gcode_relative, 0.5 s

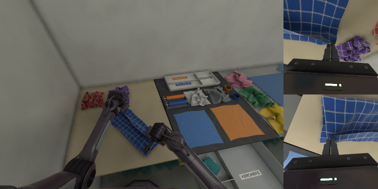R 399 -79 872, 25 -3 -97, 55 83 12, 2. L 616 134 875, 34 -3 -94, 53 83 17, 2. Base. Head 0 49. Camera 134 0 1565, 66 0 -75, 0 -100 0

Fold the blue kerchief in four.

T1 G91 G1 X10.9 Y-12.3 Z-21.5 A0.1 B2.3 C0.1 S3.1
T2 G91 G1 X11.3 Y-13.0 Z-25.6 A0.1 B0.3 C0.0 S2.9
